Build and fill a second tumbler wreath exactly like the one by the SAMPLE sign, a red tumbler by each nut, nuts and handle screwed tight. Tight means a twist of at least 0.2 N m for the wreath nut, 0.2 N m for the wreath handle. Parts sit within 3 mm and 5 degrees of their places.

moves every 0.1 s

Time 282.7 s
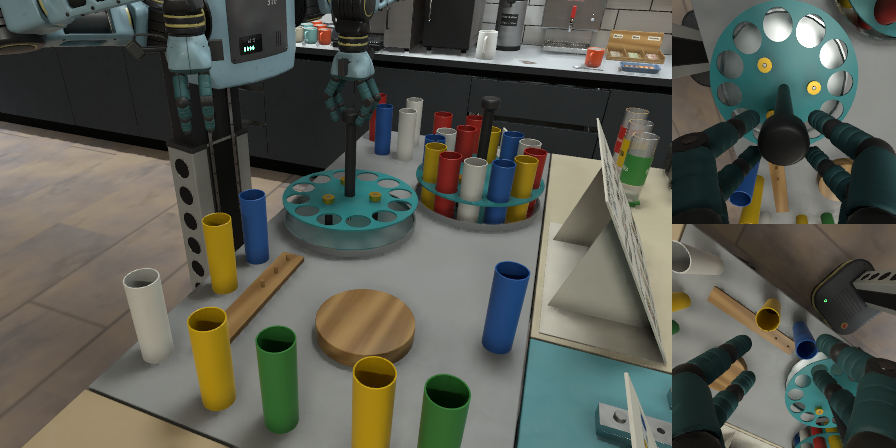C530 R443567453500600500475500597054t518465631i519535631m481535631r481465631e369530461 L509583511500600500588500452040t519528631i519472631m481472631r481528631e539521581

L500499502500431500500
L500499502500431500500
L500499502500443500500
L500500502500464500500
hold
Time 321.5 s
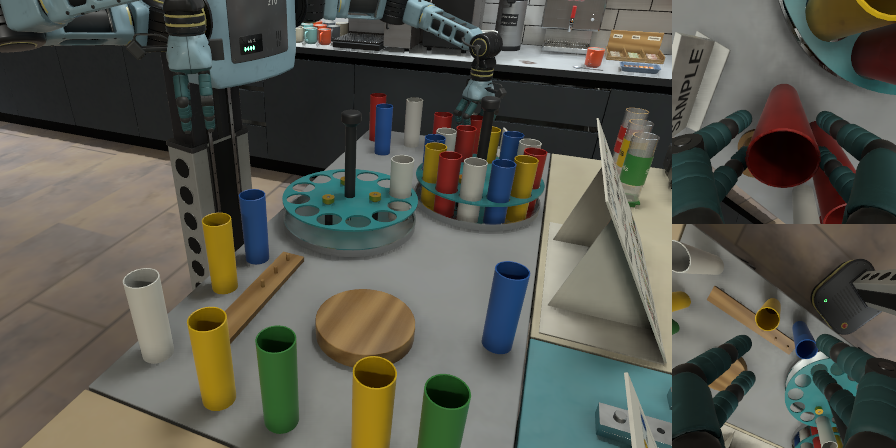C530 R443567453500600500475500597054t518465631i519535631m481535631r481465631e369530462 L599618597500600500413500451054t518535631i519465631m481465631r481535631e541543643

hold
hold
Lt500488500i500512500m500512501r500488500
Lt500493499i500511498m500511499r500489498
Lt500497500i500504500m500503500r500496500
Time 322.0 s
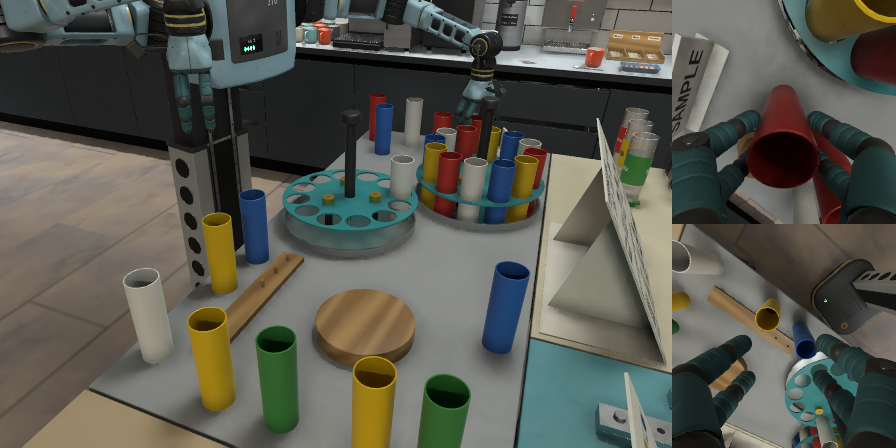C530 R443567453500600500475500597054t518465631i519535631m481535631r481465631e369530462 L599618597500600500413500451038t518527631i519473631m481473631r481527631e541543643

Lt500497500i500503500m500503500r500497500
Lt500487497i500517495m500517495r500483495
Lt500476491i500533486m500533486r500467486
Lt500476490i500535483m500536483r500465483
Lt500484494i500526490m500526490r500475490
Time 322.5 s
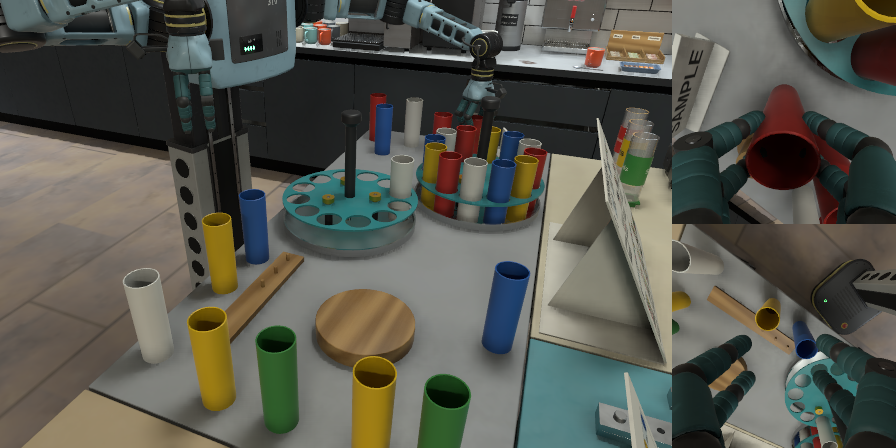C530 R443567453500600500475500597054t518465631i519535631m481535631r481465631e369530462 L599618597500600500413500451029t519522630i519477630m481477630r481522630e541543643

L499493501t500488497i500521493m500521493r500480493
L499483501i500520493m500520493r500481493
L499471500t500489497
L499462500r500481494
L497451497i500519494m500519494r500482494
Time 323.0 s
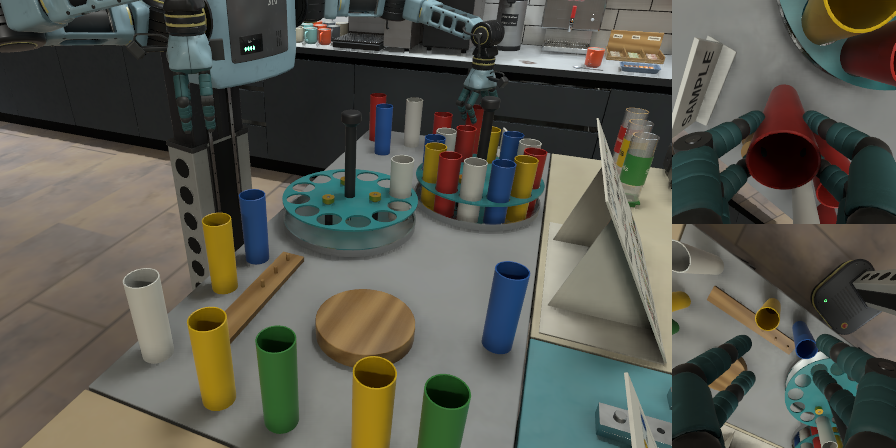C530 R443567453500600500475500597054t518465631i519535631m481535631r481465631e369530462 L599609596500600499413500451030t519523630i519476630m481477630r481523630e540541644

L493440491500502500500
L489430485500504500500t499490497r500482494
L486426482501505500500i500518494m500518494r500483494
L482431475501506501500
L476443467501508501500
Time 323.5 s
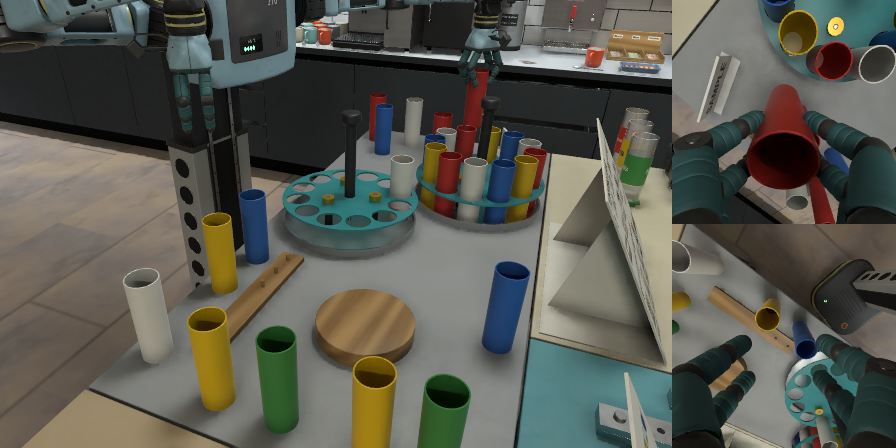C530 R443567453500600500475500597054t518465631i519535631m481535631r481465631e369530462 L595584591501600500411501455030t519523630i519476630m481477630r481523630e540535644

L469460455500511501500e508485480
L462476445500513500500
L457486439500514500500
L455492436500515501500
L455494435500514501500
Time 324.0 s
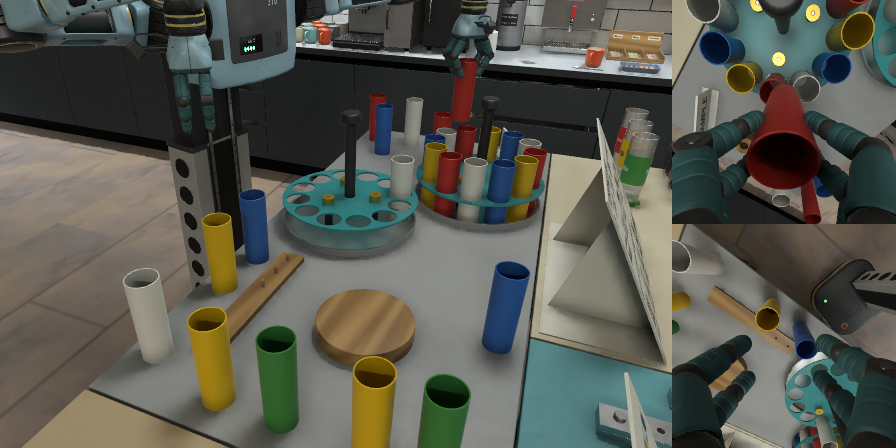C530 R443567453500600500475500597054t518465631i519535631m481535631r481465631e369530461 L581573568501600500404501472030t519523630i519476630m481477630r481523630e544530635

L455495435500514501500
L454496435499513500500
L454496435499512500500e505492448
L454496435499511500500e502493445
Re500501499 L455496435499510501500e498493440
